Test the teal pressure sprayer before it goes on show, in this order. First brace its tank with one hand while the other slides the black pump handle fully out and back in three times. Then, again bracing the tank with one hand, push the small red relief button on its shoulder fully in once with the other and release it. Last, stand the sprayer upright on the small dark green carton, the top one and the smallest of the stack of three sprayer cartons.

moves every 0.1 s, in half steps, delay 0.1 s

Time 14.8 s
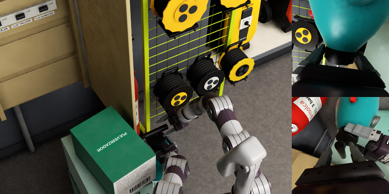C551 R510953568433574504542542420056e563858523 L502971564455526585412500453094e522896480

R485512499 L500508500
hold
hold
hold
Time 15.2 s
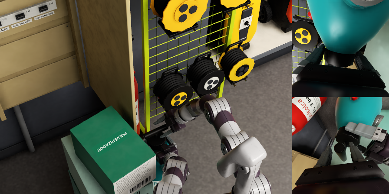C551 R507956569433574503543542420056e561861523 L502972564454525585412500453094e522899480

hold
hold
R500500500
R501500502
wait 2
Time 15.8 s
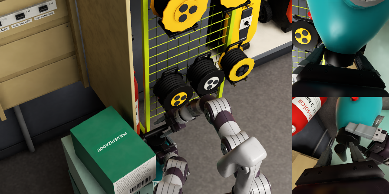C551 R507956569433574504543542420056e562862523 L502972564454525585412499453094e522899480

hold
R499498498500500500460 L499506498497500499490
R499498498500500500460 L499506496497500499490
R499498498500500500476 L499504496499500498490
hold
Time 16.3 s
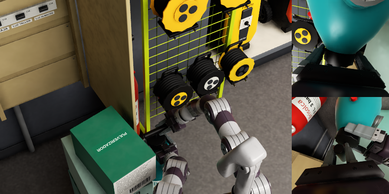C551 R507956569433574503543542420029e562862523 L502972564454525585412499453094e522899480

hold
R499464503
R499430503
R498400501
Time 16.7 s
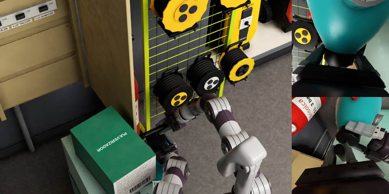C551 R507952569433575503543541420029e562860523 L502972564454524585412500452094e522899480

R500388500 L499506496497502497500
R498384501
R500386500
R500402500
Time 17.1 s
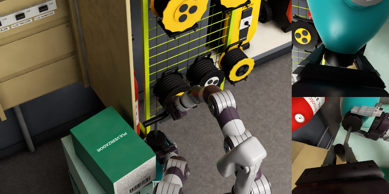C551 R508931568434575503543541419029e563844518 L502972564454525585412500453094e522898480

R500420500
R500442500
R500460500
R502474499
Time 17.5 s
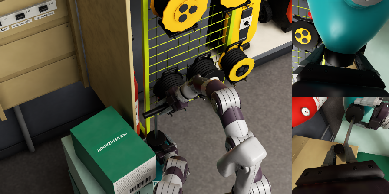C551 R508917568434575503543541419029e565835513 L502972564454525585412500453094e522898480

hold
hold
R500518500
R502552499
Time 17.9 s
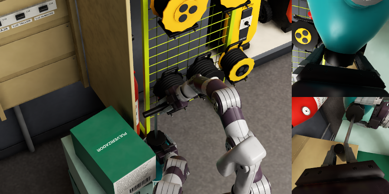C551 R508916568433574503542541419029e565834513 L502972564454525585412500453094e522898480

R502592499
R502608499
R502614499
R502608499
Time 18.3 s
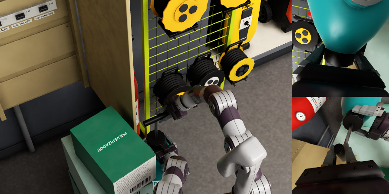C551 R508935569432574504542543420029e564843518 L502972564454525585412500453094e522898480

R502592499
R503574497
R503550497
R502532499
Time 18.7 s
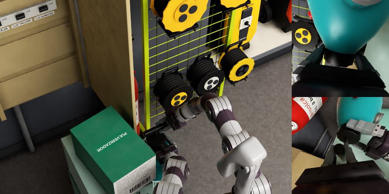C551 R508953569432574504542543420029e562858522 L502972564454525585412500453093e522898480

R501516497
hold
hold
R501468497
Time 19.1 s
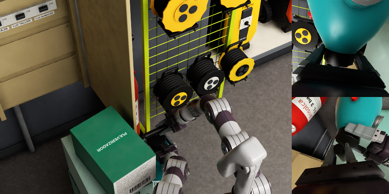C551 R508956569433574504542543420029e562861523 L502972564454525585412500453093e522898480

R502434499
R502404499
R500390500 L496506495
R500382500
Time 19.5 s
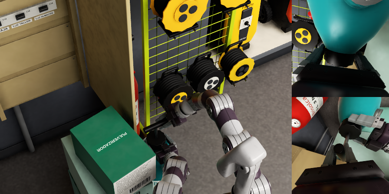C551 R508942569433575503542541419029e563852521 L502972564454525585412500453093e522898480

R500384500
R500402500
R500420500
R500440500
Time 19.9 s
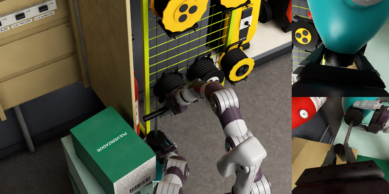C551 R508921568434575503542541419029e565838515 L502972564454525585412500453093e522898480

R500460500
R500478500
hold
L498506494
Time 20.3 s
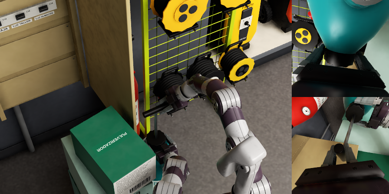C551 R508916568433575503543541419029e565834513 L502972564455525585412500453093e522898480

hold
R502494499
R502520499
R502554499
R502592499
R501608497
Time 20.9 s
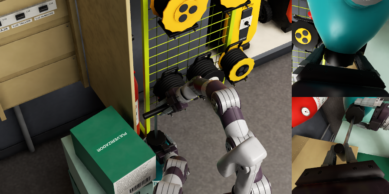C551 R508921568433574503542542420029e565837514 L502972564454525585412500453093e522898480

R501616497
R503610497
R503594497
R503574497
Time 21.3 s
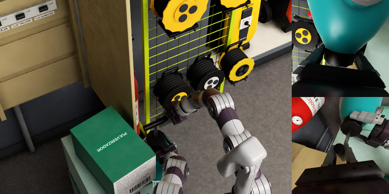C551 R508944569432574504542543420029e563852521 L502972564455525585412500453093e522898480

R501552497
R501534497
R501516497
hold
